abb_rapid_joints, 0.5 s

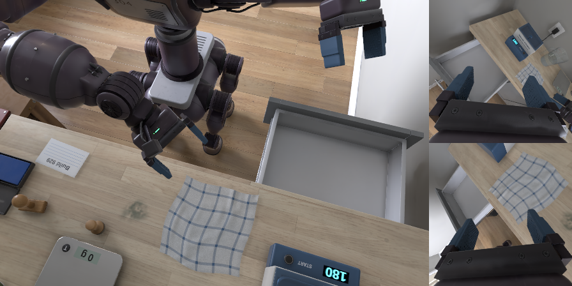R joints 131 26 -88 90 -89 36 46, 612 272 1065, 19 67 -71, 82 -51 -26, 94. L joints -32 69 99 137 77 -91 -116, 389 549 1210, 69 41 -59, 64 -73 23, 94. Torso joints 138. Camera 813 417 1625, -40 -14 -91, -29 96 -2
T_ROB_R: MoveAbsJ [131.3,25.9,-88.2,89.5,-89.3,36.5,46.5], vmax, fine, tool0;
T_ROB_R: g_MoveTo 94.0;
T_ROB_L: MoveAbsJ [-31.5,69.4,99.3,137.1,76.8,-90.5,-116.2], vmax, fine, tool0;
T_ROB_L: g_MoveTo 94.0;
Set_torso [138.2];

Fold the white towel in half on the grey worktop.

T_ROB_R: MoveAbsJ [133.4,24.9,-90.9,88.3,-97.1,40.3,43.7], vmax, fine, tool0;
T_ROB_L: MoveAbsJ [-31.5,69.4,99.4,137.1,76.9,-90.6,-116.2], vmax, fine, tool0;
